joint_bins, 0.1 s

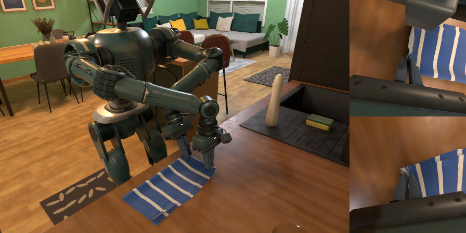R joints 93 13 -112 67 -85 69 53, 570 -73 34, 10 -2 -99, 2 -100 3, 7. L joints 88 0 -106 90 -121 77 -81, 473 -78 37, 46 1 -89, 2 -100 1, 7. Torso joints 427. Camera 968 -625 566, -63 63 -46, 71 70 -2

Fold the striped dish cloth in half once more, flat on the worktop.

130 126 129 128 129 130 129 17 130 131 129 132 129 129 128 11 128
